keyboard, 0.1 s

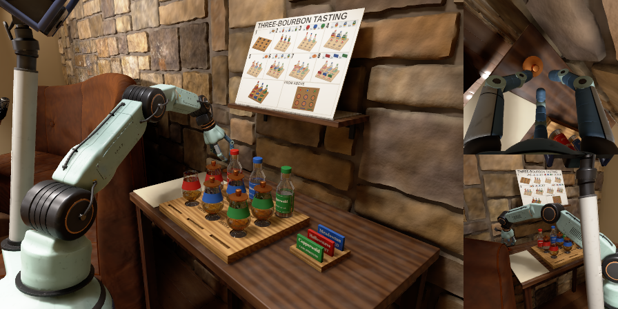R -30 410 1318, 42 89 17, 74 -23 -63, 31, tips 0 -24 146, 20 12 146, -21 12 147. Base. Camera 486, 0 29 96, 100 1 0

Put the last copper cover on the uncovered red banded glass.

> d1 f6 w3 x1
